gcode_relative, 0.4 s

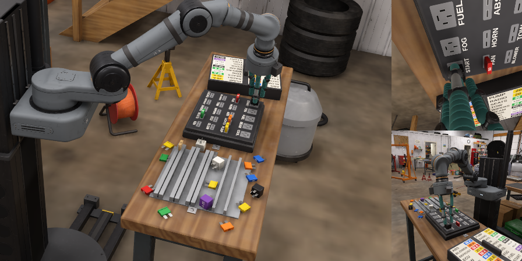R 672 271 80, 6 30 -95, -92 -35 -17, 29. Base. Camera 499 -1274 927, -1 83 -55, 99 8 11

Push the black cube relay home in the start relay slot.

G91 G1 X5.6 Y8.8 Z3.3 A-11.3 B-4.4 C10.8 S0.0
